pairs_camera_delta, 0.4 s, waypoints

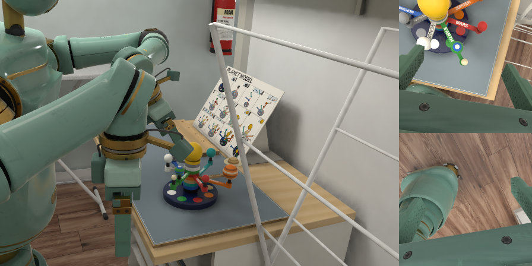R -116 139 607, -7 93 36, 14 37 -92, 110. L -69 14 979, 38 75 54, 45 35 -82, 100. Base. Camera 601, 7 -93 -36

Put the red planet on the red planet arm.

R: position x=+0 y=+0 z=+0 | L: position x=-5 y=-5 z=-2 rotation rx=+0.0 ry=-0.2 rz=+0.5 | base forward=+0 left=+0 turn_left=+0.0
